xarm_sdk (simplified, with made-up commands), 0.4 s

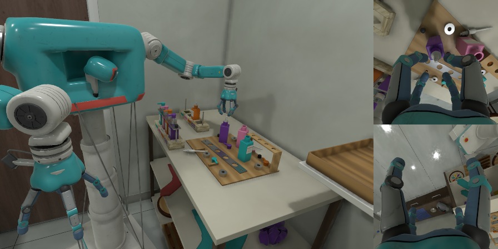R 485 -202 214, 0 0 -100, 0 100 0, 126, tips 0 -73 123, 72 0 123, 0 72 123, -72 0 123. L 251 607 184, 0 0 -100, 47 88 0, 42, tips 0 28 123, 27 0 123, 0 -28 123, -28 0 123. Base. Camera 867 -232 542, -68 62 -40, 66 75 4
right.set_servo_cartesian([485.0, -201.7, 213.9, -180.0, -0.1, 180.0])
right.set_gripper_position(850)
right.move_thumb(0.0, -72.6, 123.2)
right.move_index(72.4, 0.0, 123.3)
right.move_middle(0.0, 72.5, 123.2)
right.move_ring(-72.4, 0.0, 123.3)
left.set_servo_cartesian([251.3, 607.0, 183.6, 179.9, 0.0, 152.2])
left.set_gripper_position(285)
left.move_thumb(0.0, 27.8, 123.0)
left.move_index(27.4, 0.0, 123.4)
left.move_middle(0.0, -27.9, 123.0)
left.move_ring(-27.7, 0.0, 123.1)
base.move(0.0, 0.0, 0.0)

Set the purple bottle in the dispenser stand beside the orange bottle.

right.set_servo_cartesian([485.2, -201.7, 213.8, -180.0, -0.1, 180.0])
right.move_thumb(0.0, -72.5, 123.2)
right.move_index(72.3, 0.0, 123.3)
right.move_middle(0.0, 72.3, 123.3)
right.move_ring(-72.3, 0.0, 123.3)
left.set_servo_cartesian([251.2, 606.8, 168.6, 179.8, 0.1, 152.2])
left.set_gripper_position(288)
left.move_thumb(0.0, 28.1, 123.3)
left.move_index(27.3, 0.0, 123.4)
left.move_middle(0.0, -28.2, 123.1)
left.move_ring(-28.0, 0.0, 122.7)
base.move(0.1, 0.0, 0.0)
